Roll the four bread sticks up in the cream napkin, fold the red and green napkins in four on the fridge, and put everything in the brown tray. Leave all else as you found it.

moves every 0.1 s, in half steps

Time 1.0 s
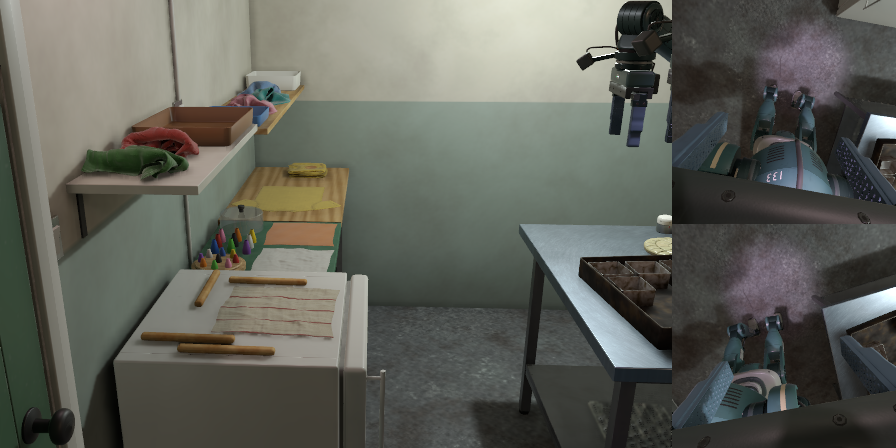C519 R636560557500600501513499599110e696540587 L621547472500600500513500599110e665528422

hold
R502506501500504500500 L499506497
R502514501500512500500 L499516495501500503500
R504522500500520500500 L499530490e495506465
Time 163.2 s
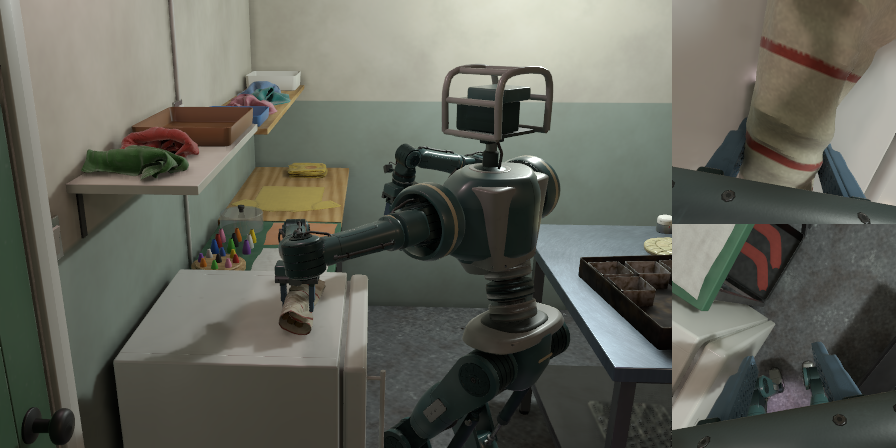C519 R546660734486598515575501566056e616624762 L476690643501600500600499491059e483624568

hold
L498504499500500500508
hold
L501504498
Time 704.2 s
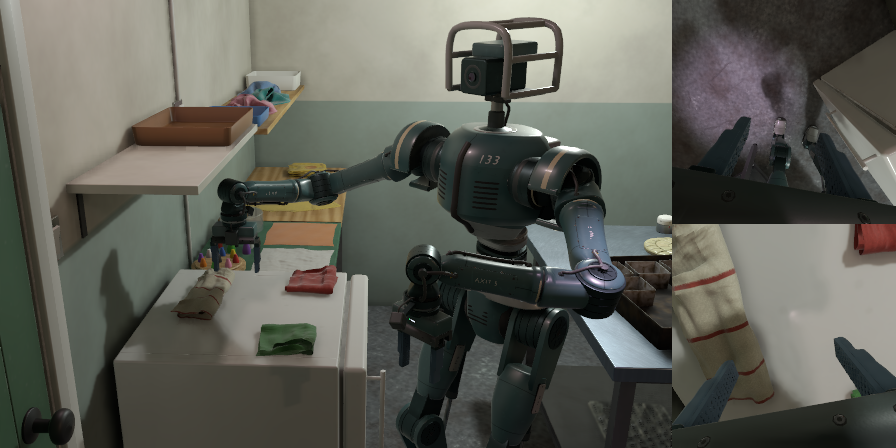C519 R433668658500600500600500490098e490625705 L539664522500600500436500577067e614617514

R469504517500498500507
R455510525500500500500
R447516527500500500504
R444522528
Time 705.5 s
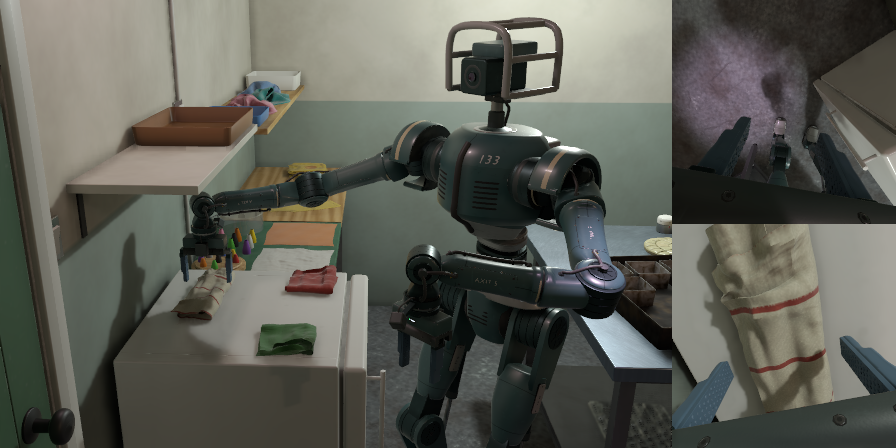C519 R411680670500600500600500491110e483621690 L539664522500600500436500577067e614617514

R500508500
R500516500
R500526500
R500530500
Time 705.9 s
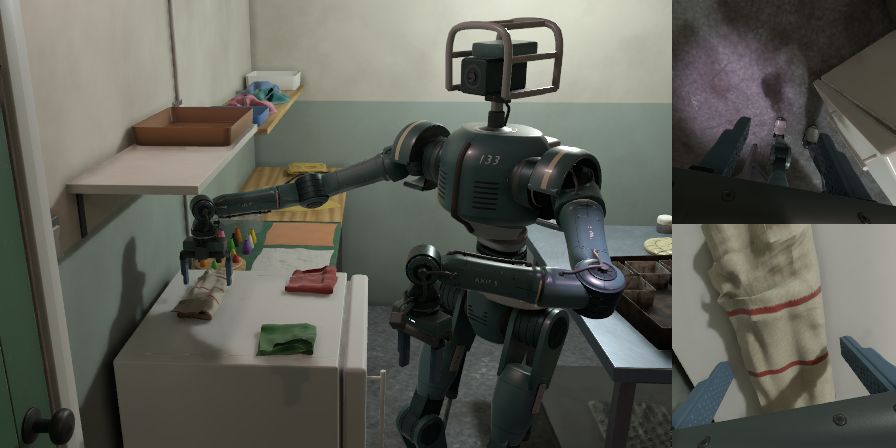C519 R411683670500600500600500491110e483622689 L539664522500600500436500577067e614617514

R500532500
R500532500
R500526500
R501518498
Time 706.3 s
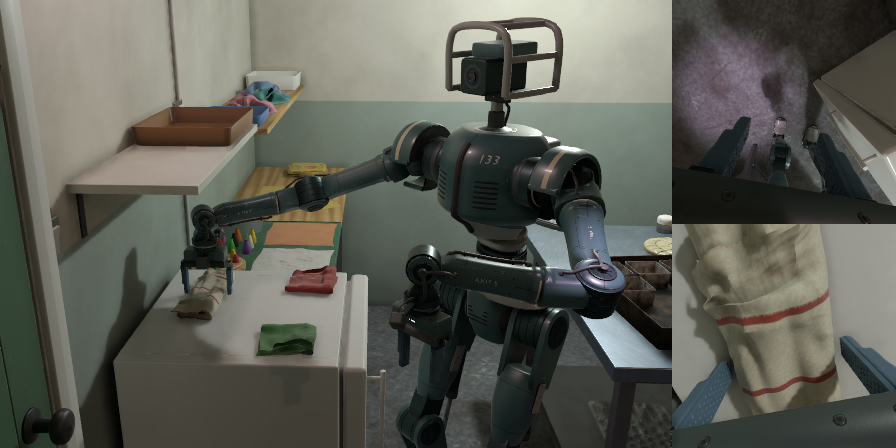C519 R411690670500600500600500491110e484623686 L539664522500600500436500577067e614617514

hold
R500502500
hold
hold
R500500500500500500497
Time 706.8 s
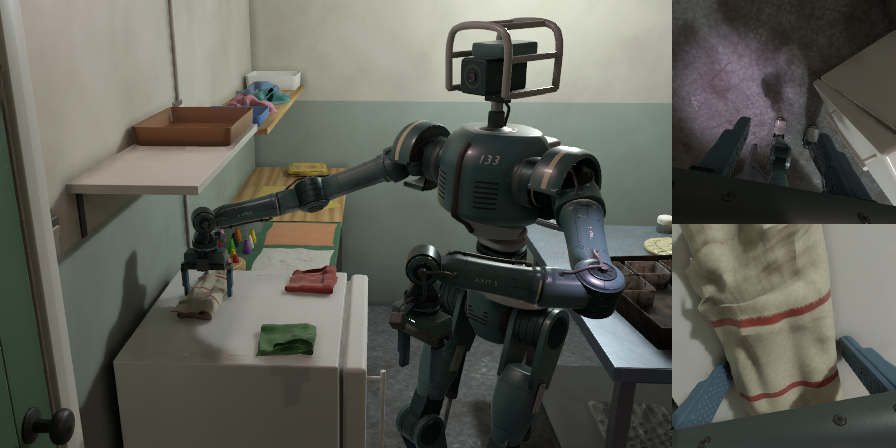C519 R411691670500600500600500491110e484624686 L539664522500600500436500577067e614617514

R500500500500500500496
hold
R500500500500500500497
hold
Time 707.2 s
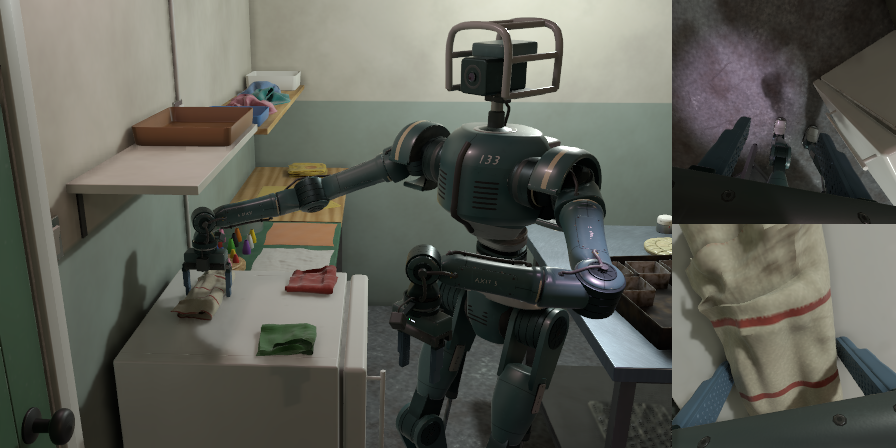C519 R411691670500600500600500491103e484624686 L539664522500600500436500577067e614617514

R503500499500500500497
hold
R502500501500500500497
hold
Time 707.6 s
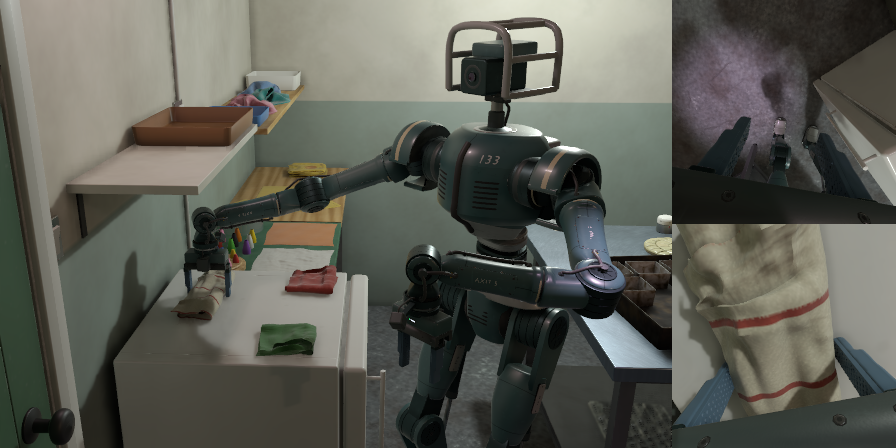C519 R412691670500600500600500491097e484624686 L539664522500600500436500577067e614617514

R501500498500500500497
hold
R502500501500500500497
R502500501
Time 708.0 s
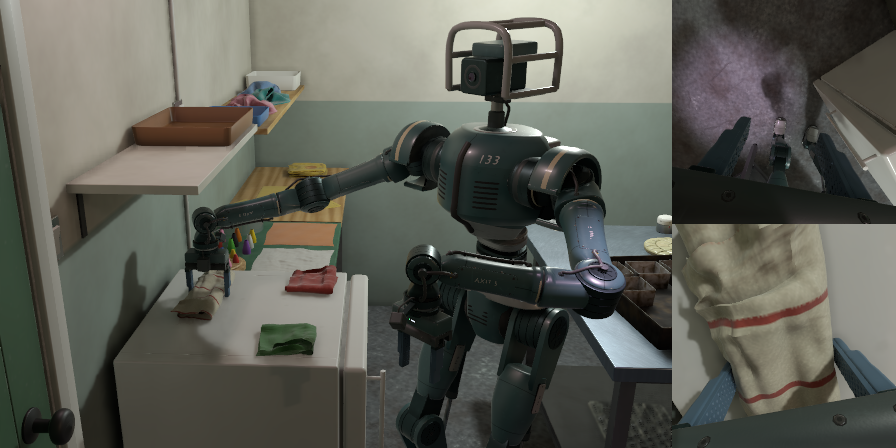C519 R412691670500600500600500491091e484624687 L539664522500600500436500577067e614617514

R500500500500500500497
hold
hold
hold
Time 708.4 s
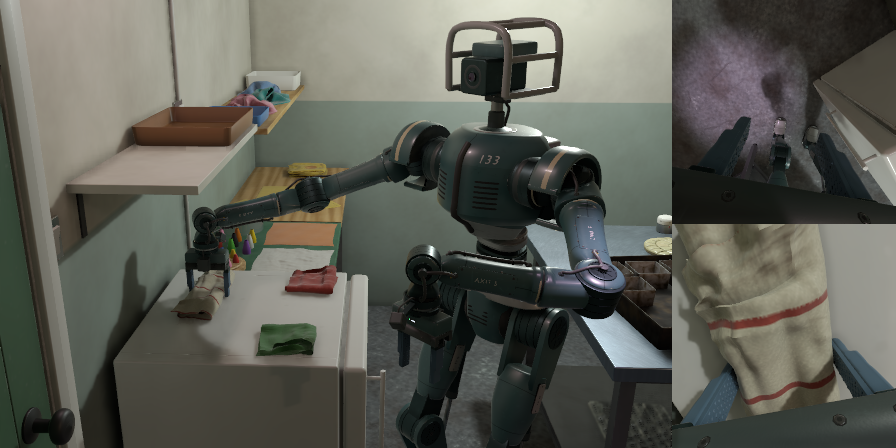C519 R412691670500600500600500491088e484624687 L539664522500600500436500577067e614617514

R501500498500500500497
R503500499500500500509
R502500501
hold
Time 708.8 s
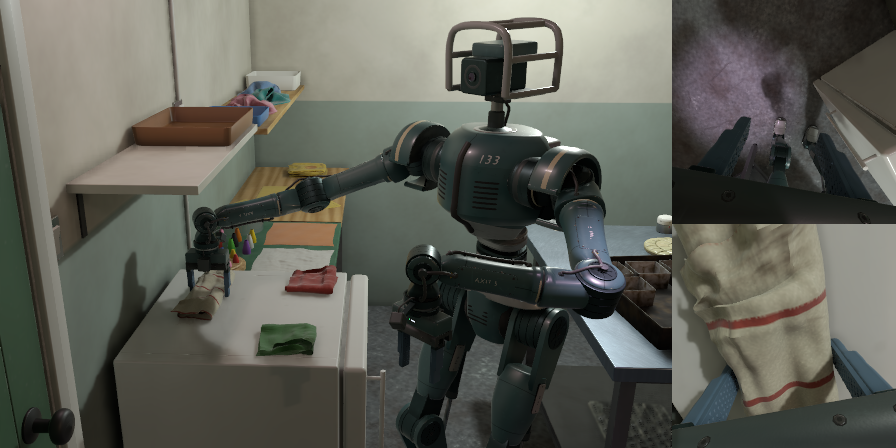C519 R412691670500600500600500491087e484625687 L539664522500600500436500577067e614617514

R500500500500500500497
hold
R502500501500500500497
hold
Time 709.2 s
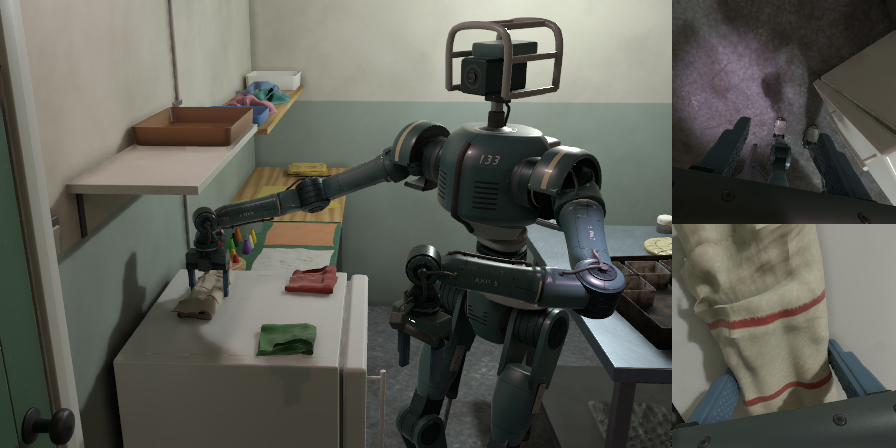C519 R412691670500600500600500491081e484625688 L539664522500600500436500577067e614617514

hold
hold
R500500500500500500497
R500500500500500500496
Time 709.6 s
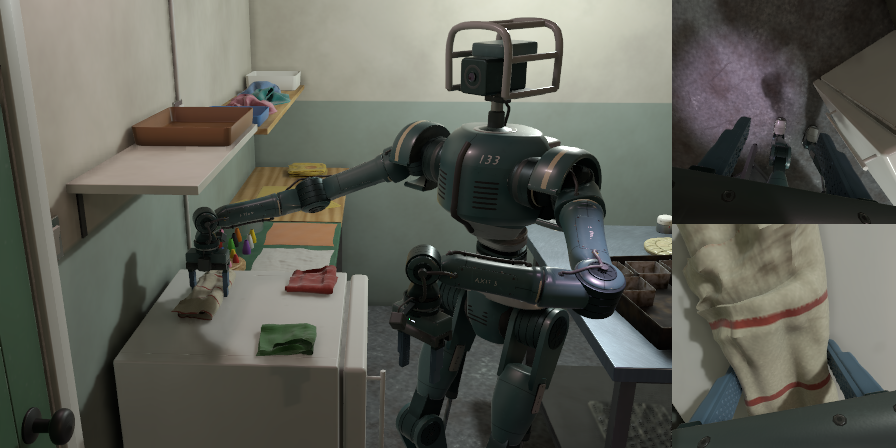C519 R412691670500600500600500491077e484625688 L539664522500600500436500577067e614617514

hold
hold
R501500498500500500497
R503500499500500500496
hold
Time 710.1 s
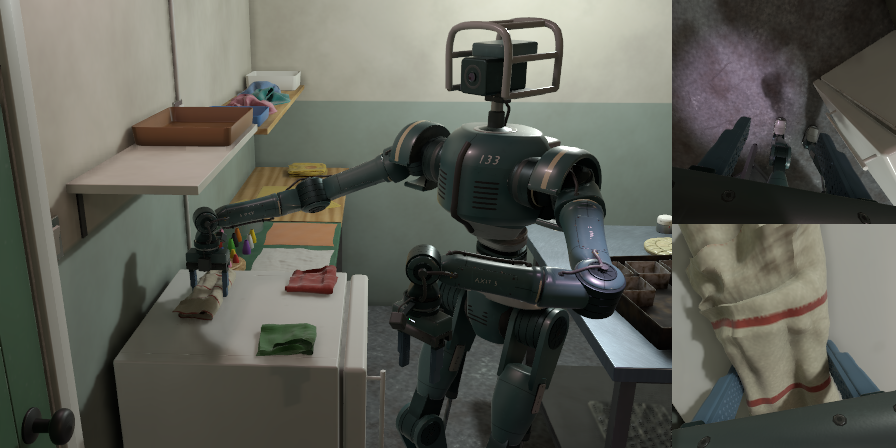C519 R413691670500600500600500491074e485625688 L539664522500600500436500577067e614617514

hold
hold
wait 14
R500494500
R500488500
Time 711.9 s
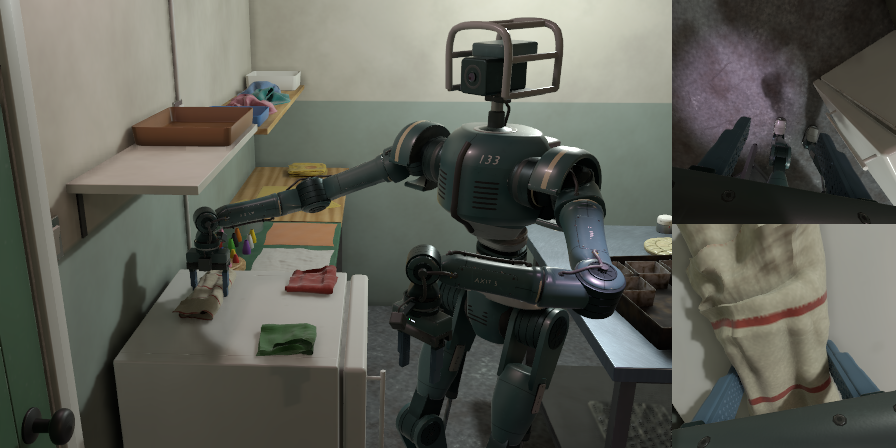C519 R413691670500600500600500491074e485625689 L539664522500600500436500577067e614617514

R500480500
R503474499
R505472499500500500496
R505474499500500500509
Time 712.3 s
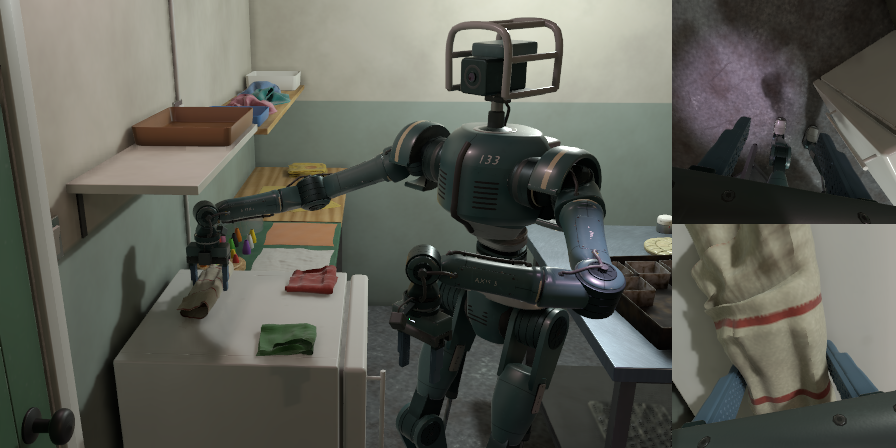C519 R413686670500600500600500491072e485624691 L539664522500600500436500577067e614617514

R507476500500500500497
R512476500e506504517
R513478501500500500497
R513482501
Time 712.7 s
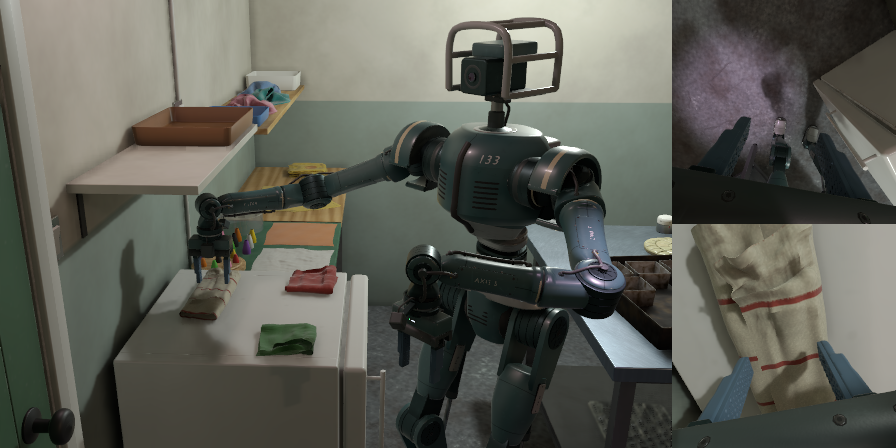C519 R415681669500600500600500491066e486624695 L539664522500600500436500577067e614618514

R510490499500500500497
hold
R500502500500500500497
hold
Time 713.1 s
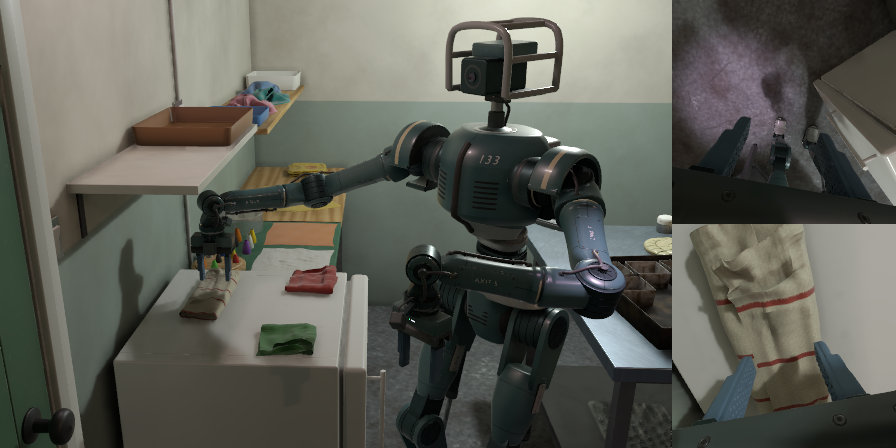C519 R417679669499600500600501491060e486624697 L539664522500600500436500577067e614617514

R500500500500500500497
R500500500
R500500500500500500497
hold
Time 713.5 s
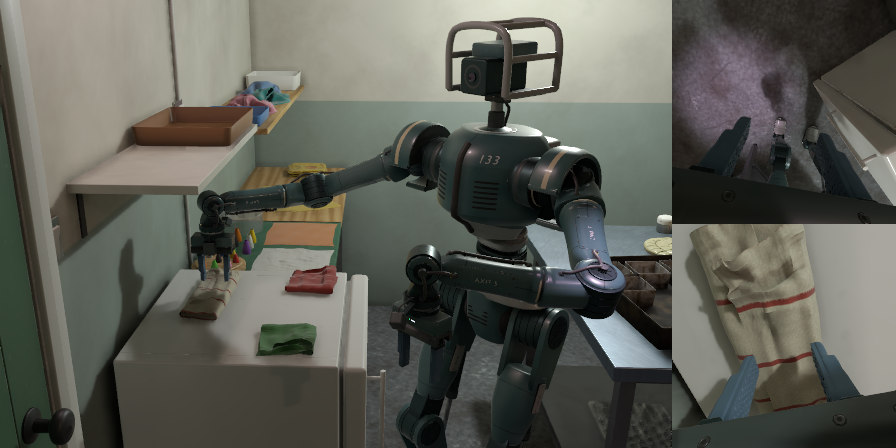C519 R417679669499600500600501491054e486624697 L539664522500600500436500577067e614617514

R500500500500500500497
hold
R500500500500500500497
hold
